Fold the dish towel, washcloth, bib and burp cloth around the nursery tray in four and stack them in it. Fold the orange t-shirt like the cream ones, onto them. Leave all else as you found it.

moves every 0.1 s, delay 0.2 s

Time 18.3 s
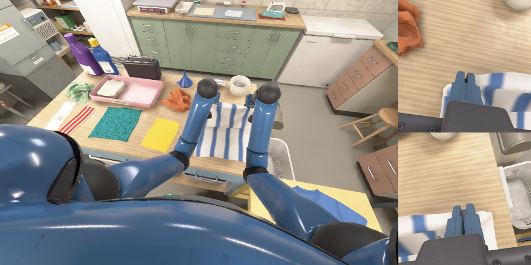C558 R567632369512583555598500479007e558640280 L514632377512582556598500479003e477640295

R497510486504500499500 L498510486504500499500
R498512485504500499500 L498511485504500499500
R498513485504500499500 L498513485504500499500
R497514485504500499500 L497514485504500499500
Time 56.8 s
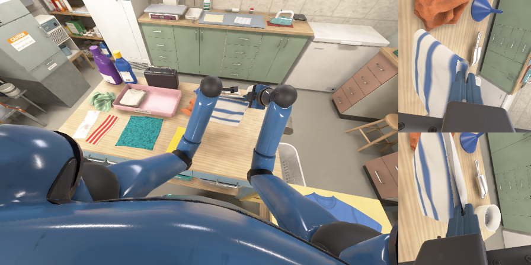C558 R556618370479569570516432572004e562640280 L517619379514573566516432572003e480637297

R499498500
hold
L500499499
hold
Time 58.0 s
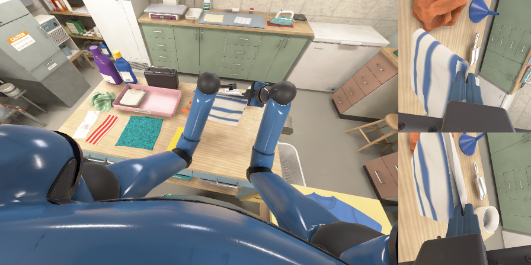C558 R554617371479569570516432572004e561639281 L516618379514573566516432572003e480637298

hold
hold
hold
hold
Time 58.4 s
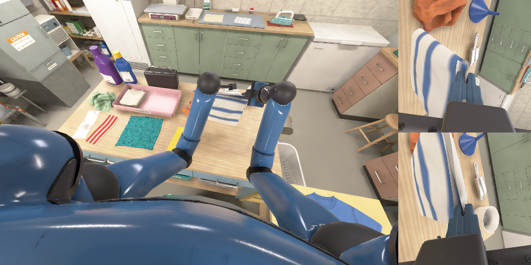C558 R554617371479569570516432572004e561639281 L516618379514573566516432572003e480637298

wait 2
B500503500
B500509500
B500516500
R497499501500500499500 B499523501
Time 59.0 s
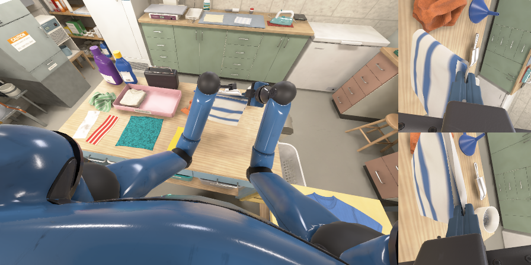C558 R554617371479569570516432572004e561639281 L516618379514573566516432572003e480637298

B499530501
B499536501
B500541501
R498500500 B499546500
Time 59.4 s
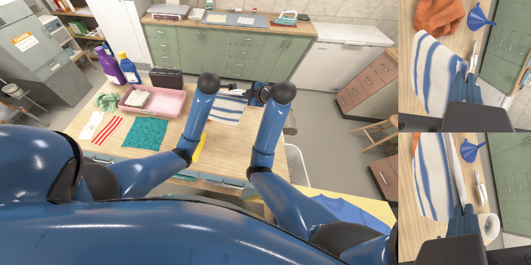C558 R555617371480569570515432572004e563639281 L516618379514573566516432572003e482637298

B499551500
B499554501
B499557501
B499560501
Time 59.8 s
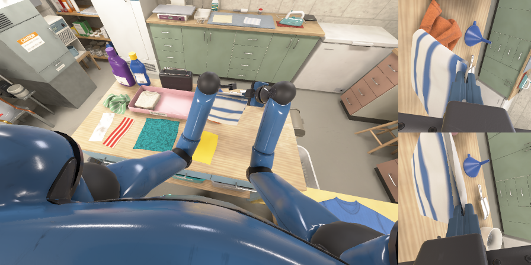C558 R554617371480569570515432572004e564639281 L516618379514573566516432572003e483637297

B499562501
B499563501
B499562501
B499561502
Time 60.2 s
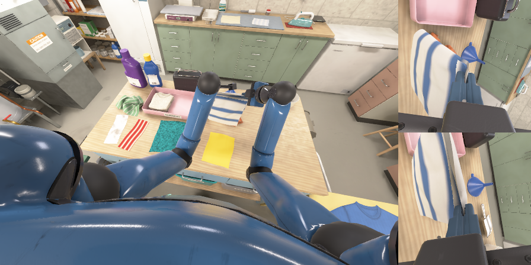C558 R554617371480569570515432572004e565639280 L516618379514573566516432572003e484637297

B499559502
B499557501
B499553500
B499550501
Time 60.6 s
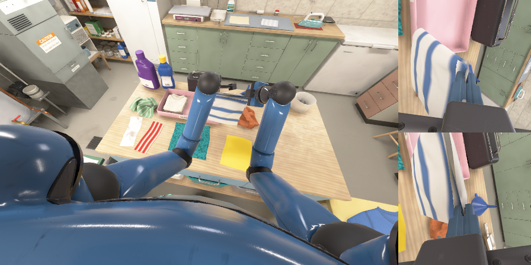C558 R555617371480569570515432572004e561639281 L516618379514573566516432572003e481637298

B499545501
B499539501
B499533500
B500527500
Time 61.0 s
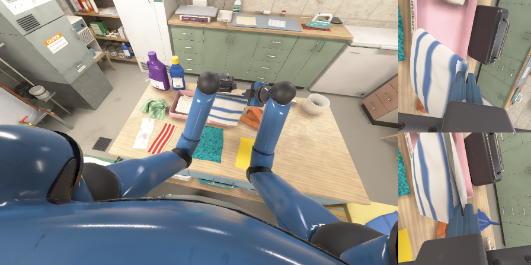C558 R555617371480569569515432572004e564639280 L517618379514573566515432572003e483637297

B500520500
B500513501
R503500499 B499507501
hold
